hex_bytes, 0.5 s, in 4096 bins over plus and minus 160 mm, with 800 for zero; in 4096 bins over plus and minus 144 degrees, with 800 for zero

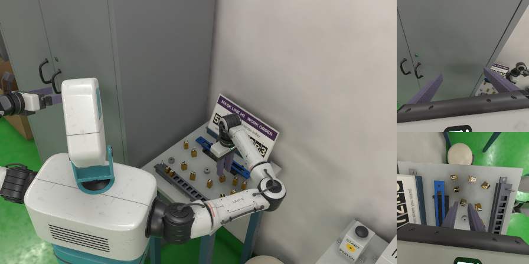R 165 1342 1099, 0 100 0, -76 -1 -65, 30. L -404 1001 1134, 57 37 73, 81 -34 -47, 128. Base. Camera 1405, 4 72 70, 100 -5 0

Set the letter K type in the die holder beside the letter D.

805800858800800804C35800800800800800800000800800800
